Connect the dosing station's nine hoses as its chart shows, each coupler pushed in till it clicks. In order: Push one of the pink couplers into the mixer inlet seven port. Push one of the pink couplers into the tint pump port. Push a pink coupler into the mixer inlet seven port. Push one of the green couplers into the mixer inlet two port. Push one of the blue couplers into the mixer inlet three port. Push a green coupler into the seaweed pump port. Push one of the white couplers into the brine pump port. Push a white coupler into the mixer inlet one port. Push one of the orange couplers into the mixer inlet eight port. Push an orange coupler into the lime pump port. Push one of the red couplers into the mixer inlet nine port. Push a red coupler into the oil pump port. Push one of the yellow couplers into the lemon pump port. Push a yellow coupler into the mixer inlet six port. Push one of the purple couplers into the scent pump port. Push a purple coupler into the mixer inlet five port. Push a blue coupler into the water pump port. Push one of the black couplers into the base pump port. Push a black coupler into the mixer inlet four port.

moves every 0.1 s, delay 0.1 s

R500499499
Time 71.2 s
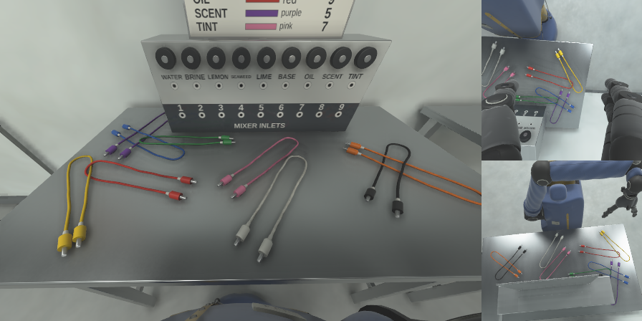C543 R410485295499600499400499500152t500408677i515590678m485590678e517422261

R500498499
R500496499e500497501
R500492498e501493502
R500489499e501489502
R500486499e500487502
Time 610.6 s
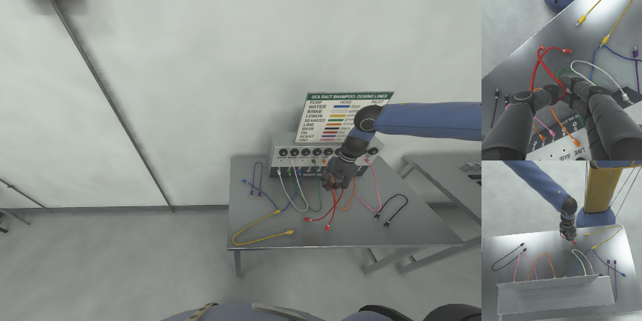C543 R611658369500600500421500562000t500497674i515503678m485504677e680532297

R518514494e511518484
R519515494e511523484
R520516494
R522517493
R522517493
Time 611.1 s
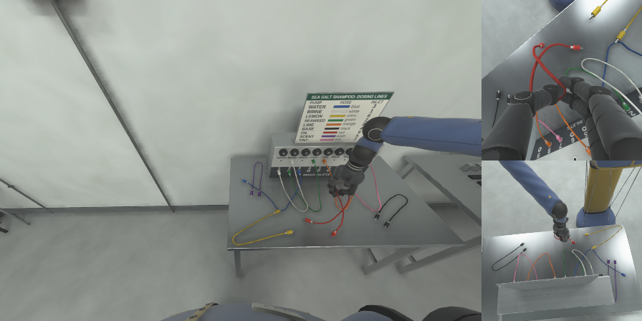C543 R620666366500600500421500562000t500497674i515503678m485504677e684540290

R522517494
R522517494e507518485
R524518493e507518484
R524519493
R524518494
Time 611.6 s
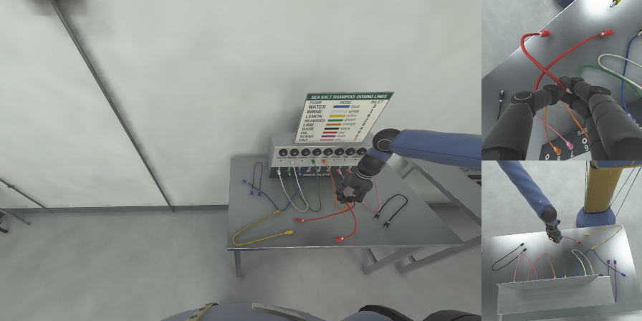C543 R635678363500600500421500562000t500497674i515503678m485504677e688548280

R524518494e506516485
R524518493
R525519492
R525518494
R524520493
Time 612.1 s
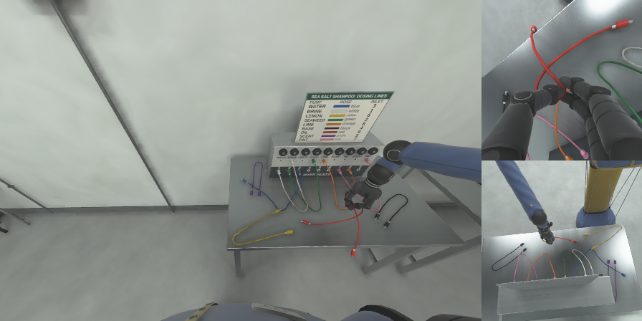C543 R647687360500600500421500562000t500497674i515503678m485504677e690553275

R523520493
R521521493
R520521494
R519521494e500510498
R517520494e500509499
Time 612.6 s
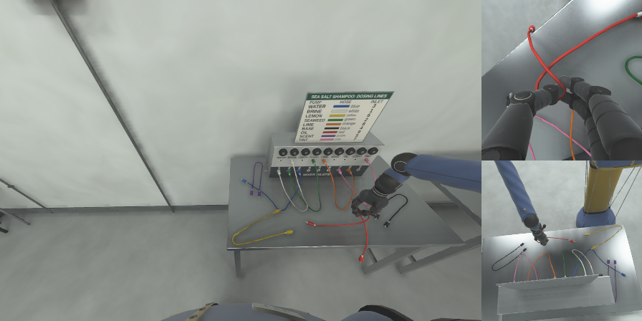C543 R660700357500600500421500562000t500497674i515503678m485504677e691556271

R515521493e500507499
R513519495e499508502
R512519494500500500500e499506503
R511517495
R509515496
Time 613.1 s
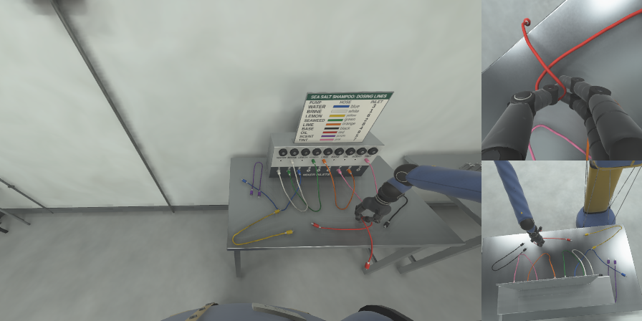C543 R670713354500600499421500562000t500497674i515503678m485504677e691560271

R507511496
R504507497
R502502498
hold
hold
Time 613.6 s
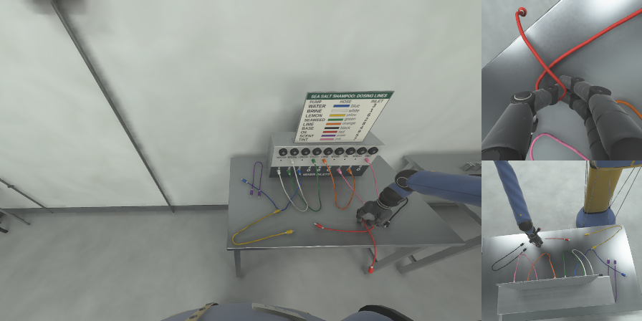C543 R673718353500600500421500562000t500497674i515503678m485504677e691561272

hold
hold
hold
hold
hold
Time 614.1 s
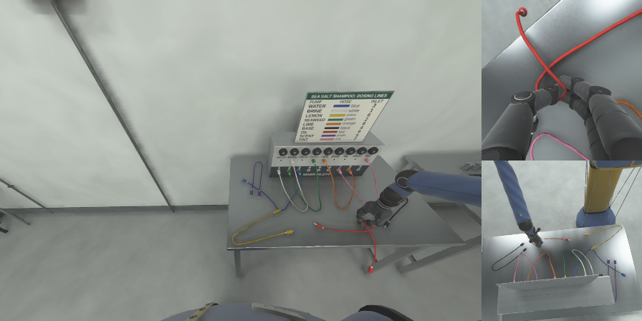C543 R673717353500600500421500562000t500497674i515503678m485504677e691561272

hold
hold
hold
hold
R498493499
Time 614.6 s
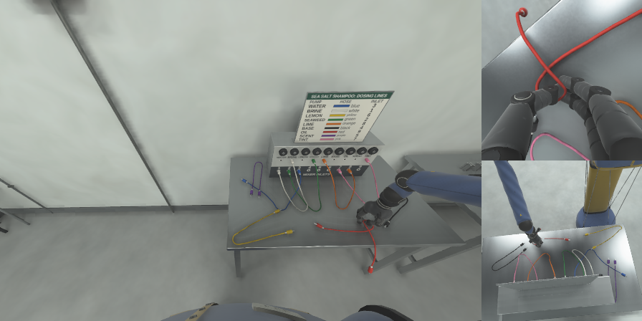C543 R673717353500600500421500562000t500497674i515503678m485504677e691561272

R497487499500501500500
R496480498500503500500
R495475498500503500500
R494472499500503500500
R493471499500504500500
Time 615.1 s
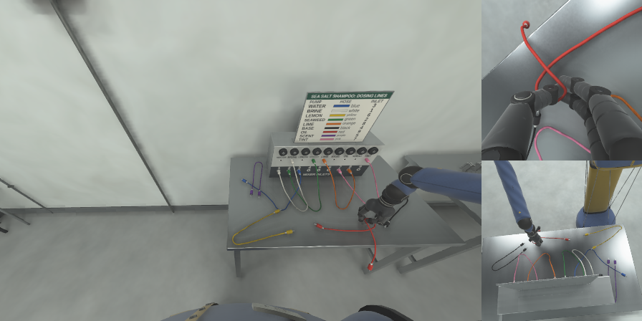C543 R672710353500600500423500564000t500497674i515503678m485504677e692560267

R493469499500505500500
R491468498499506500500
R489467498499507500500
R487466498499508500500e501493495
R485465497499510500500e502491495
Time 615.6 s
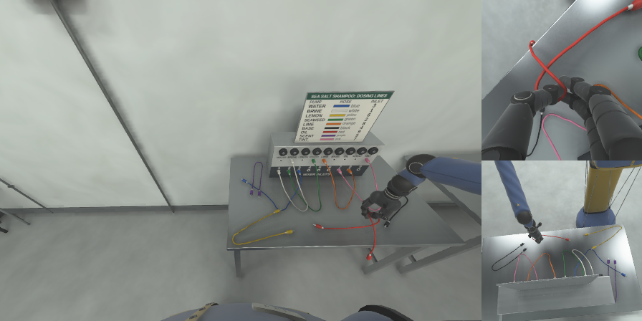C543 R668694353500600500430500572000t500497674i515503678m485504677e694557261

R484465497500512500500
R482466497500514500500
R480466497499515500500
R478466497499515500500
R478467497499516500500
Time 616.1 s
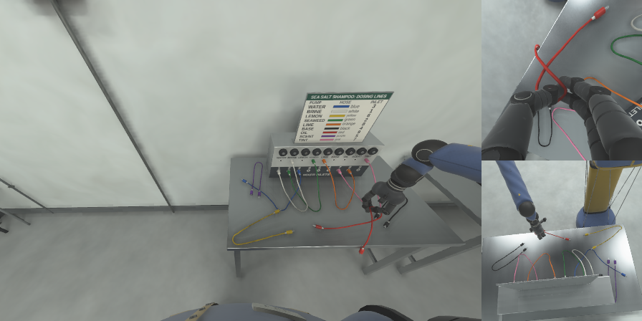C543 R659677352500600501449499586000t500497674i515503678m485504677e695555257

R477467497499517500500
R476467496499517500500
R475469495499516500500
R476471495499516500500
R480478495499513500500
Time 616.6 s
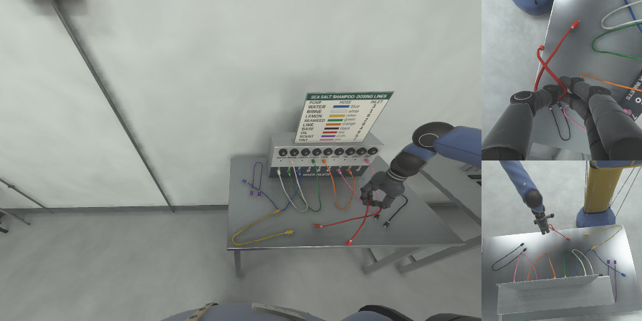C543 R647660350500600500478500597000t500497674i515503678m485504677e695553257

R484484495500510501500
R486486496500508501500
R486486496500508500500
R483485495499509500500e498482505
R481484494499510500500e499481505
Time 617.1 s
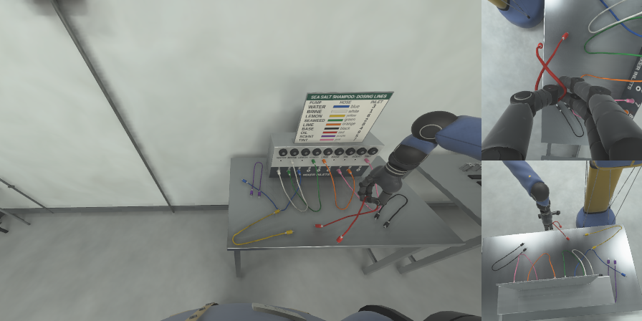C543 R638651348500600501498499600000t500497674i515503678m485504677e694550259

R477482492500513500500e498482505
R474481490500514500500e498483505
R475483490500513500500e498486505
R477485491499512501500e498488505
R481487493499510501500e497491506
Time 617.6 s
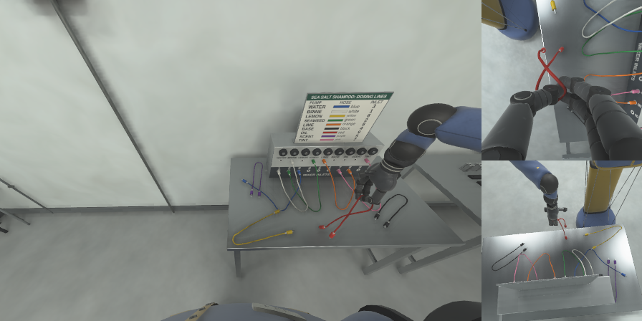C543 R626642344501600501521499598000t500497674i515503678m485504677e693539264

R485490495500507500500e499495503
R490493496500505500500
hold
hold
hold
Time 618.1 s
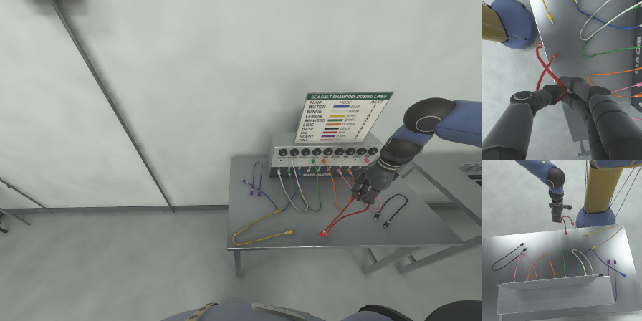C543 R621639343500600500531500595000t500497674i515503678m485504677e692537266

hold
hold
hold
hold
hold
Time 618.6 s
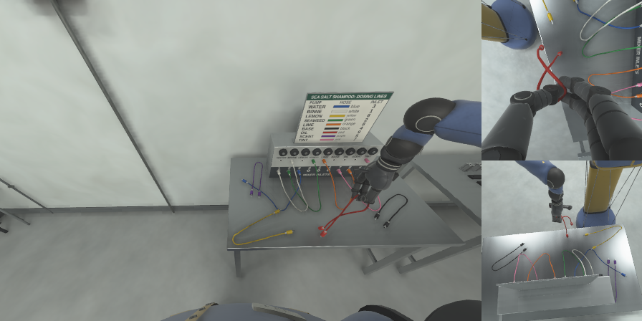C543 R621639343500600500531500595000t500497674i515503678m485504677e692537266

hold
hold
hold
hold
hold
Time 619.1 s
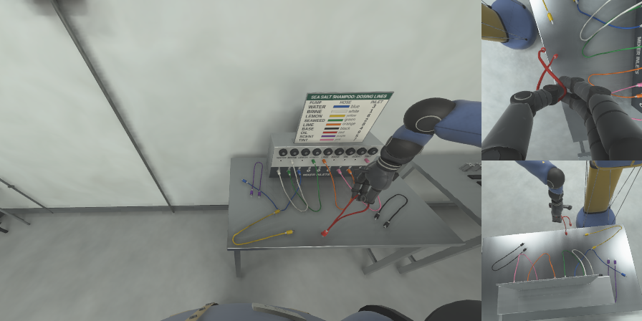C543 R621639343500600500531500595000t500497674i515503678m485504677e692537266

hold
hold
hold
hold
hold
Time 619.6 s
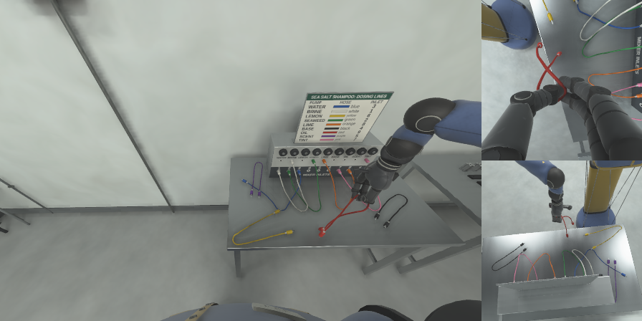C543 R621639343500600500531500595000t500497674i515503678m485504677e692537266

hold
hold
hold
hold
hold
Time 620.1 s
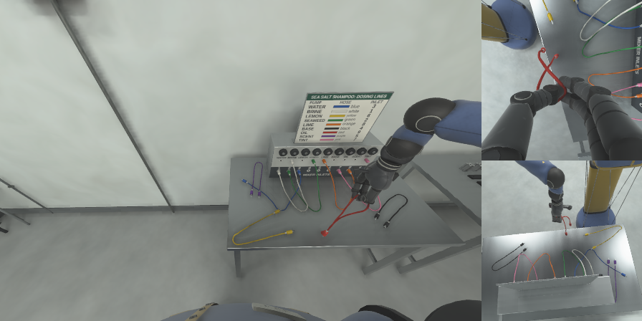C543 R621639343500600500531500595000t500497674i515503678m485504677e692537266

hold
hold
hold
hold
R499499502
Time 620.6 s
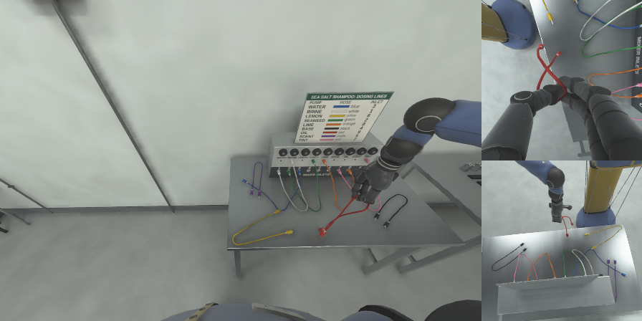C543 R621639343500600500531500595000t500497674i515503678m485504677e692537266

R499499506500501500500
R499500509
R500500511500501500500
R500501512500502500500
R500501512
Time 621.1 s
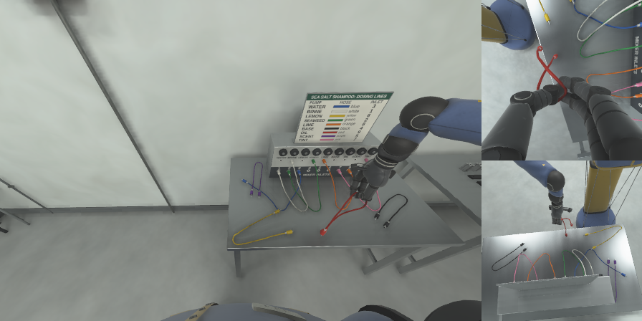C543 R621640347500600500532500595000t500497674i515503678m485504677e691536269

R501501512501502500500
R502501513501502500500
R502503512500502500500e499497505
R503505511500502500500e497497507
R504508509e500501502
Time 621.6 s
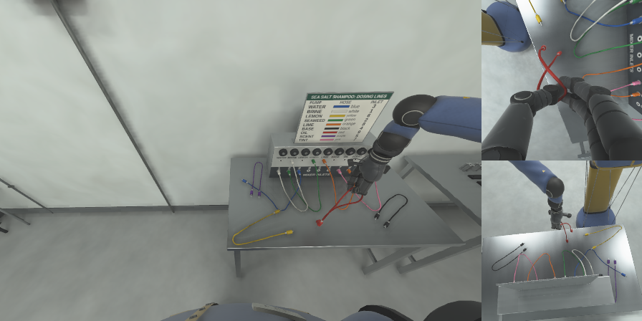C543 R623642355500600499536501593000t500497674i515503678m485504677e689533275

R506510506501501500500
R508511502501502500500
R510512500
R512513499
R512513498
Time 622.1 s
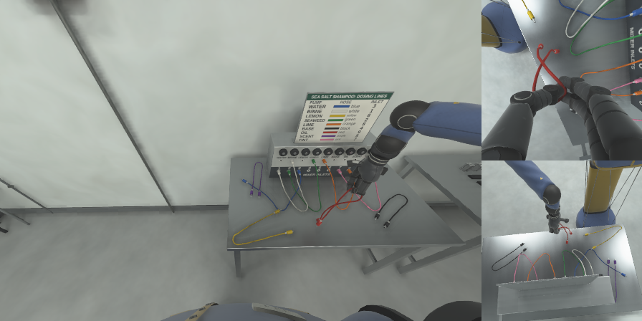C543 R627648357500600500539500592000t500497674i515503678m485504677e689535275

R513513498500501500500
R515513498
R516513498
R517514497e505515488
R518515498
